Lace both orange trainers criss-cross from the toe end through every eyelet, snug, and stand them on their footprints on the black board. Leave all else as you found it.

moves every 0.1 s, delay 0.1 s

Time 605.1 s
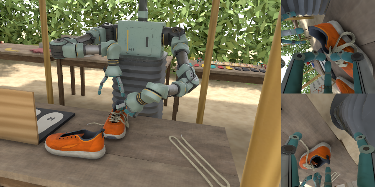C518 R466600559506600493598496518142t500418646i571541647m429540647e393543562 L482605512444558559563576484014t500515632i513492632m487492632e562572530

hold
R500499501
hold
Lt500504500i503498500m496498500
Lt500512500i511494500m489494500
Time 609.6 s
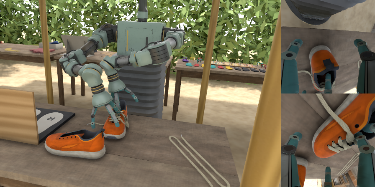C518 R467617499534594495594466505142t500418646i571541647m429540647e407562560 L480615544534594494588471538142t500582646i571459647m429459646e522538523

R503501501
hold
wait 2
Lm501501501
hold
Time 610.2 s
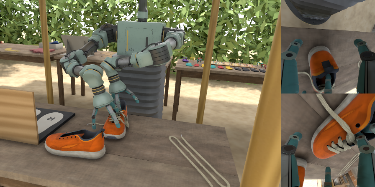C518 R468618499534594495594466505142t500418646i571541647m429540647e408562560 L481616544534594494588471538142t500582646i571459647m428459647e523539523

hold
L502499501
Lm501501500
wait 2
L501498500
R501498502 L501498498
R501497503 L501497497
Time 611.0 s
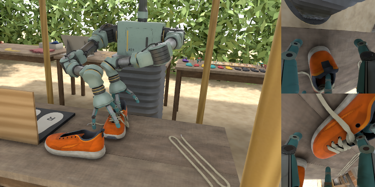C518 R468618499534594495594466505142t500418646i571541647m429540647e408562560 L481616544534594494588471538142t500582646i571459647m429459647e523539523

R502497503 L501498497
R502497503 L501497497
R502497503 L501498497
R502497504 L501498496
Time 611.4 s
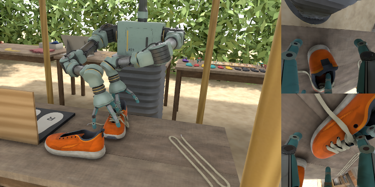C518 R468618500534594495594466505142t500418646i571541647m429540647e407562560 L481616542534594494588471538142t500582646i571459647m430460647e523538523

R501498505 L501498496m500499500
L501499497m499499500
L501498498m498498499
R501497503501500501500i504500498 L501497500500500501500m496498498e503504500
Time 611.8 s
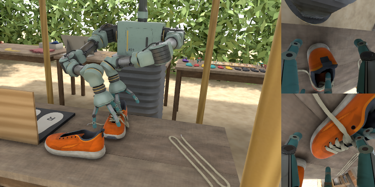C518 R468617501534594494594467505142t500418646i568541648m429540647e406562560 L481616541534594494588471538142t500582646i571459647m433461648e524538523

R500494502501500502500i505500498 L500495500500500503500m495497498e506504499
R499493502501500504500i506501497 L499495501500500505500m494497497
R498493502500500506500i508501497 L498495501500500506500m493496497
R497494503500500508500 L497496502501500507500m493496497
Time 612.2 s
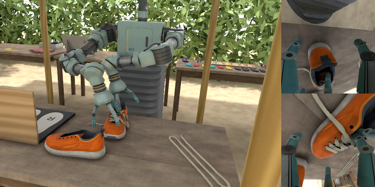C518 R468616501531595495595469504142t500418646i567540648m429540647e407561560 L480615541531595494589474538142t500582646i571459647m432461648e525539522

R496493503500500508500i509502497 L496496501501500508500m493496497
R496494504501499508500i510502496 L496496501501500508500m492496496
R496494503501499508500i510502496 L496495501500500508500m492496496
R497493504501499508500i511502496 L497495501500500508500m492495496
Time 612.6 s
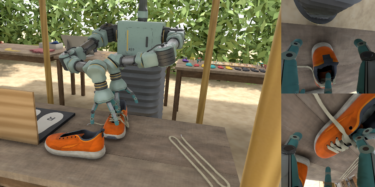C518 R466615501523597496597478504142t500418646i567540648m429540647e407557558 L479614542523597496591481537142t500582646i571459647m432461648e529540521

R498492503501499508500i511502495 L497494501500500508500m491495495
R498492504501499508500i511502495 L498494500501500508500m490494495
R499492503501499507500i512502495 L498493500501500508500
R499491503501499505500 L499492500
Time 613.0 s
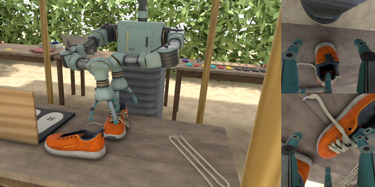C518 R464612502514599497599487503142t500418646i568540647m429540647e409554556 L477612542514599497592488537142t500582646i571459647m431460647e533541520

R500489503501499503500i513503495 L499490500m489494495
R500488504 L499488500500499502500m489494494
R501487504501499501500i513503494 L499487500m489494494
R501488504501499501500i514503494 L500487499m489494494
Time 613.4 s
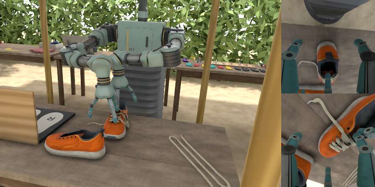C518 R464609502510599498599490503142t500418646i569540648m429540647e409550554 L477609543510599497592492537142t500582646i571459647m431460648e535540520

R501487503i514503493 L500487499499500501500m487494494e502496499
R499484504i514504493 L498485499m487494494
R498481505 L497482500m487494493
R496479506i515504493 L495478501
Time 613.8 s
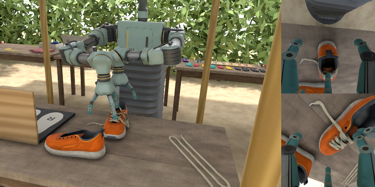C518 R463605502509600498600491503142t500418646i568540648m429540647e409547553 L476605543509600497593493537142t500582646i571459647m430459648e536538519

R496479507500499500500i516504492 L495479502m487494493
R497485506i516505492 L496484501m487494493
R499491504 Lm486493492
Ri516505492
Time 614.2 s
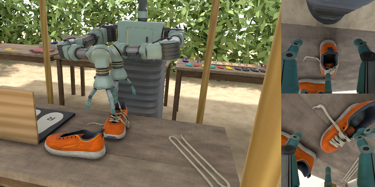C518 R462599503509600497600492503142t500418646i569540647m429540647e406543554 L475599544509600497593493537142t500582646i571459647m431460647e534532519

Ri516505492
Ri517505492 Lm486493492
Ri517505491
R502499504 Lm485492492
